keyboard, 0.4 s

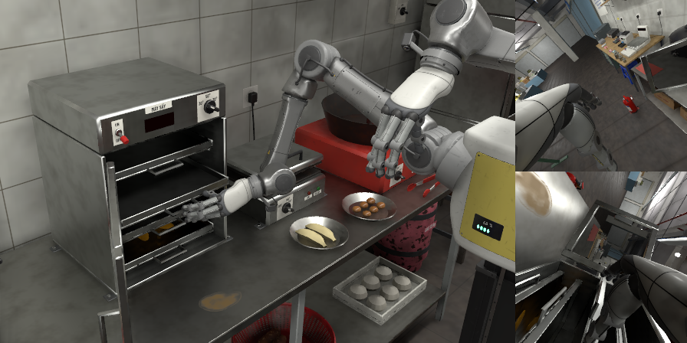R -142 763 1315, -91 26 32, -33 0 -94, 104, tips 9 -10 133, 25 112 135, 7 113 135, -11 113 131. L 240 383 838, 0 100 0, 71 0 70, 104, tips 9 10 133, 25 -112 135, 7 -113 135, -11 -113 131. Camera 1787, 1 45 90, 100 -2 0

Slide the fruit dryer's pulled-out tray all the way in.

R> a39 w41 thumb 0 -1 0
